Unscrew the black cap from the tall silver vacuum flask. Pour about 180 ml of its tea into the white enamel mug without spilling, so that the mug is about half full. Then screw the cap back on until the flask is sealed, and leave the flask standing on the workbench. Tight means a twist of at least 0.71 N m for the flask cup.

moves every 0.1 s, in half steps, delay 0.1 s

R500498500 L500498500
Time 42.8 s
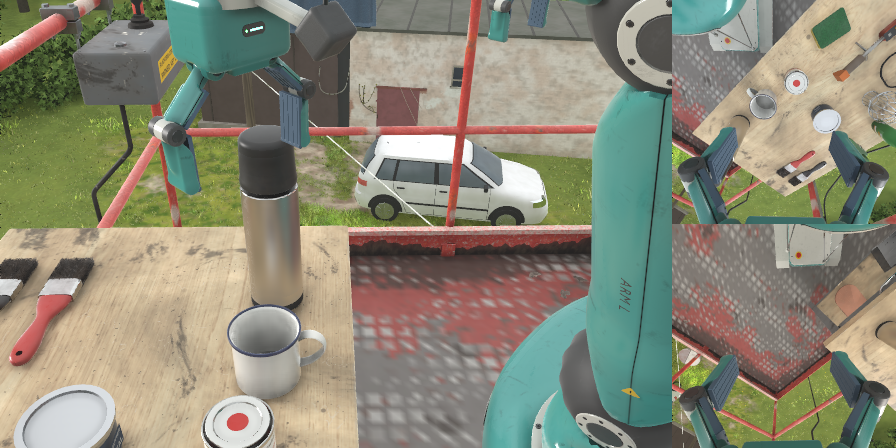C533 R566557466500600500431500427096e629512435 L484553355500600500431500427096e541512314

R496500498498502500500 L500498500500512500500
R491506495494504499500 L500498498500532500500
R483514492488508499500 L500498498500558500500
R471522489480512496500 L502498500500582500500
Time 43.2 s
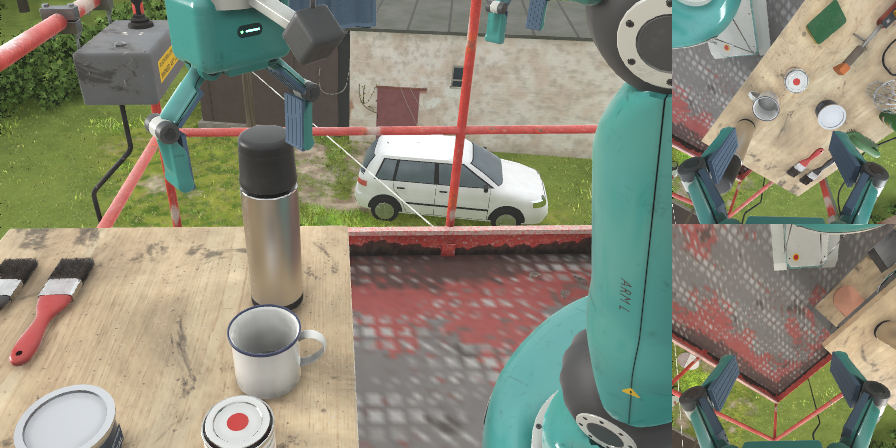C533 R564558465500600497430498429096e628512435 L484553354500600500420500440096e541512314

R463530486474516495500 L502498500500594500500
R458536483470518495500 L500498500500598500500
R454536481470518495500 L500496500500598500500
R454536481470518497500 L500496500500598500500
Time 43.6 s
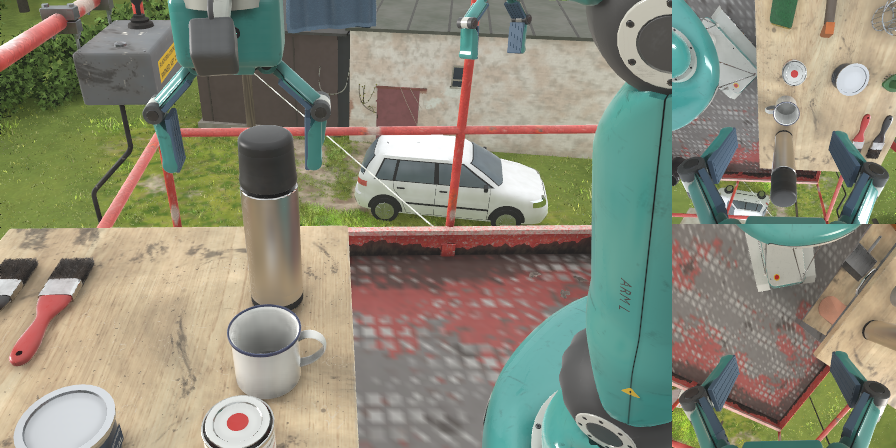C533 R556565462502597477421488439096e619515440 L484553354500600500400500505096e541512314

R454536479468518496500 L500498500500598500500
R456536481468520494500 L500498498500600500500
R454536481468520494500 L500498498500600500500
R454534481470520497500 L502498498500598500500
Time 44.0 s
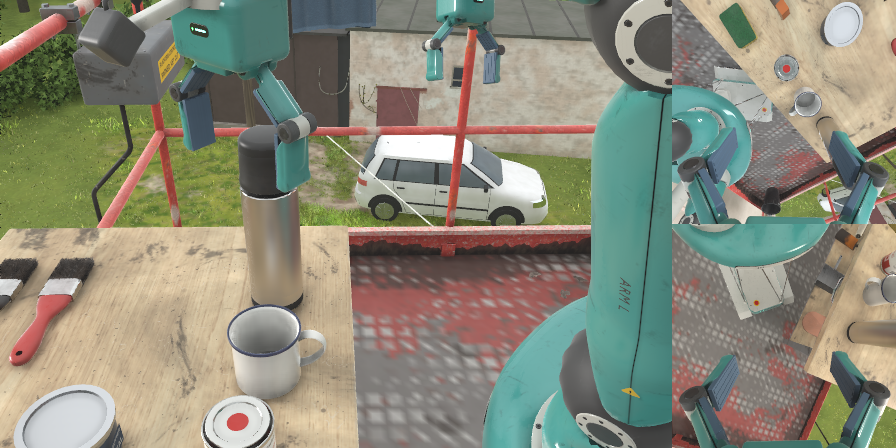C533 R546574458501589455413479455096e608521447 L484553354500600500429500571096e541512314

R454534481470518497500 L502498500500584500500
R456534481468518494500 L502496500500566500500
R454536483468520494500 L500498504500542500500
R454536483470520497500 L499500510500522500500
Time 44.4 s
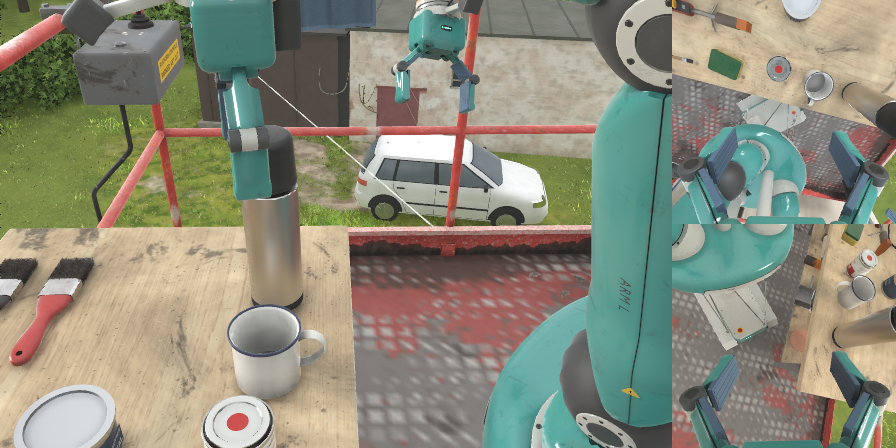C533 R536582454497577436407474473096e599529453 L485553355500600500478500598096e541512314

R454534481470520497500 L499502524500514500500
R454534481468520494500 L499502542500518500500
R454536483468518494500 L497506562500526500500
R453536485470518497500 L494508576502532500500
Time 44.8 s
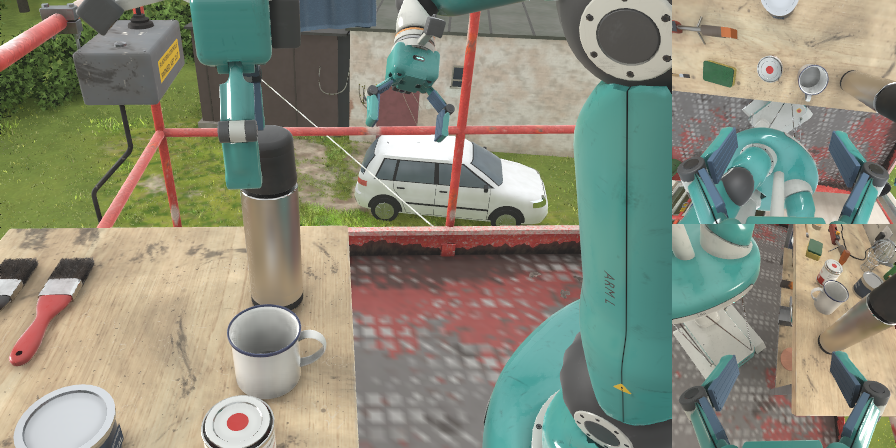C533 R525590451489560421404473494096e592537458 L484554361500600500493500600096e539512316

R454534483470520497500 L495508582502534500500
R454532483470520497500 L497508584500536500500
R454534483468520494500 L497508584500538500500
R451536485468520494500 L494510586502536500500
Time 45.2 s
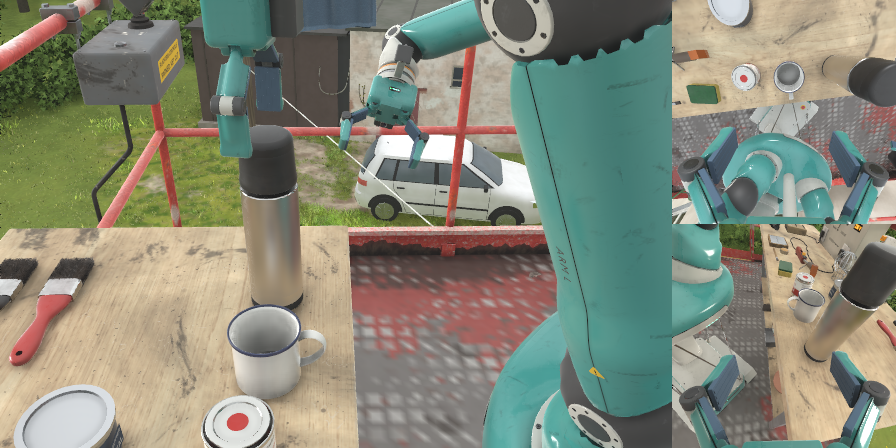C533 R515597447478542412404477513096e586547462 L483556379500600499519501598096e532513326

R454534483470520495500 L495510584502536500500
R454532483470520495500 L495508584502536500500
R454534483468520496500 L497508584502536500500
R453536485468520496500 L497510584502536500500
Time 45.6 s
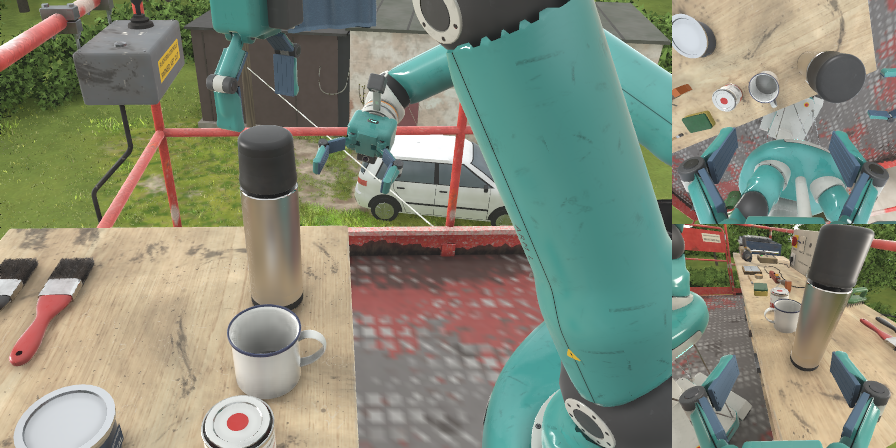C533 R504605444467522408406486531096e580558464 L482559398500600500545500589096e525515341

R455532485472518495500 L495508580500534500500
R461528486474516495500 L496506572500532502500
R469522488480514498500 L498504556502526502500
R479514492486510498500 L500502536502518500500
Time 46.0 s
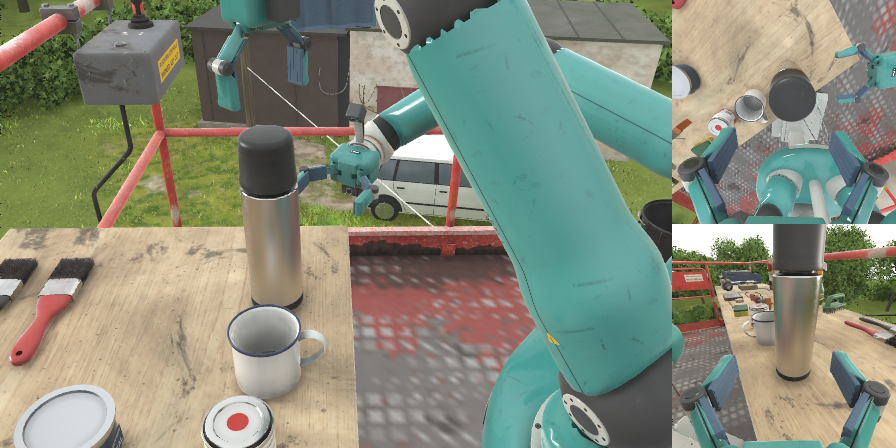C533 R495613441456504410410497544096e575570465 L481561415500600499566501575096e521521357

R489504495492506499500 L500500518
R496500496
hold
hold
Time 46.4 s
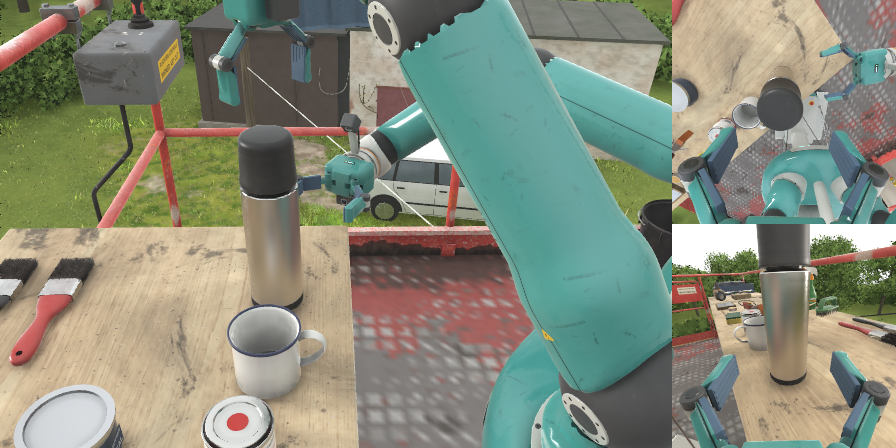C533 R493615440452500412412500548096e573573465 L481562419500600500570500572096e520524362

hold
L500498500500502500500
R502496498
R502494498 L502498498500500500500
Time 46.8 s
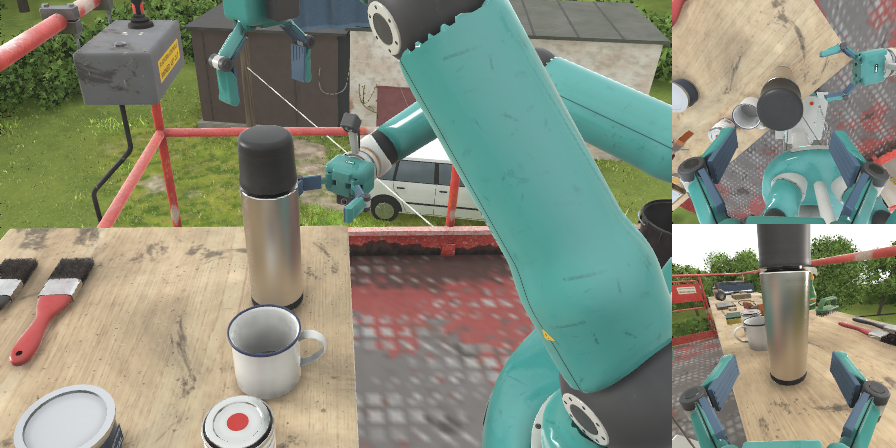C533 R493615440452500412412500548096e573573465 L481562419500600500570500571096e520524362

R502494498 L502496498
hold
hold
R500498498
R495498487
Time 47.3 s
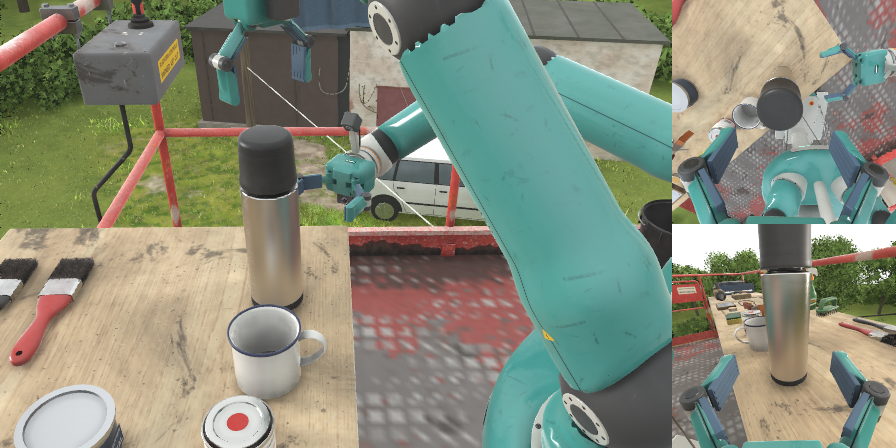C533 R493614440452500412412500548096e573572465 L481562419500600500570500571096e520524362

R487498476
R476498459
R470498448
R468498442
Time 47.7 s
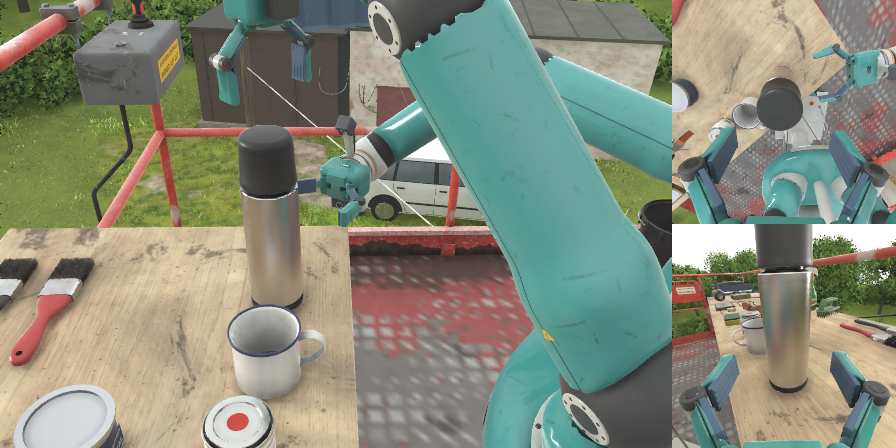C533 R490614436452500412412500548096e571572462 L481562419500600500570500571096e520524362

R468498442
R472498445
R476498449
R479498457
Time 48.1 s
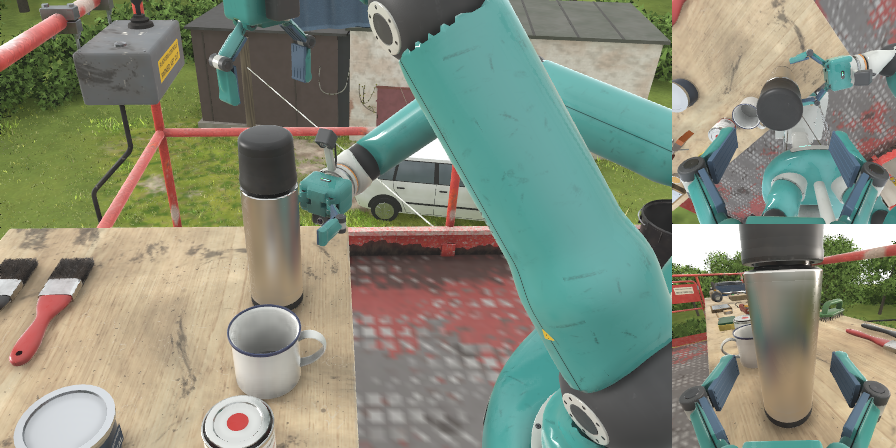C533 R483614423452500412412500548096e566572456 L481562419500600500570500571096e520524362

R484498466
R489496477
R494496485
hold
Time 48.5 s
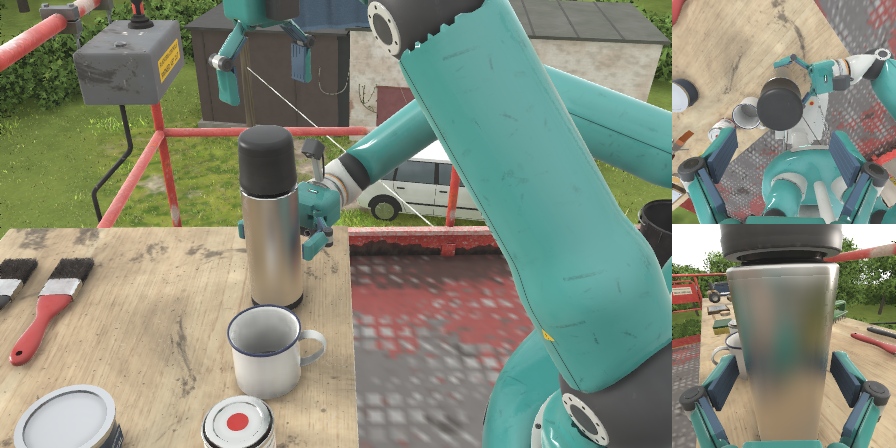C533 R479614416452500412412500548096e563572452 L481562419500600500570500571096e520524362

R500498498
R502498498500500500460
R502498498500500500460
R500496500500500500460
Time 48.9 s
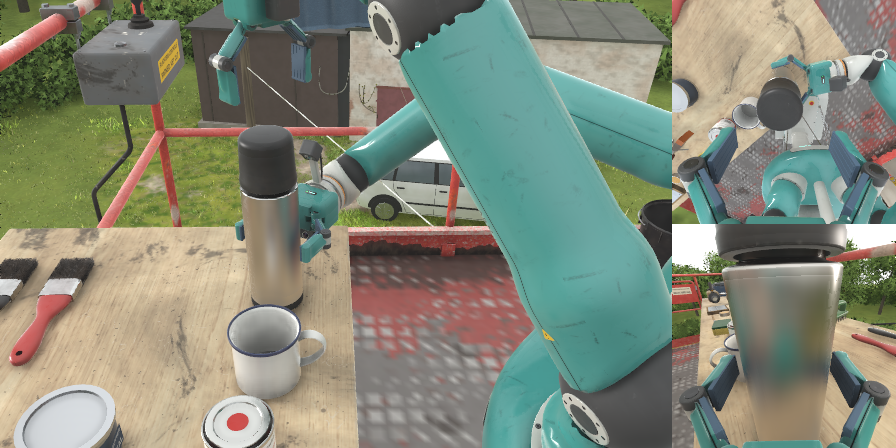C533 R478615415452500412412500548095e562572451 L481562419500600500570500571096e520524362

R500496500500500500460
R502498498500500500460
R502498498500500500490
R502498498500500500490
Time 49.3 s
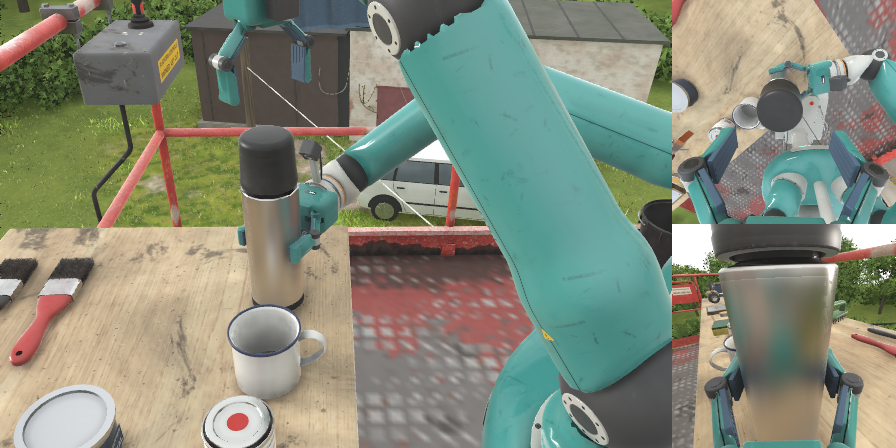C533 R478614415452500412412500548073e562572451 L481562419500600500570500571096e520524362

R502498498500500500490
hold
hold
hold
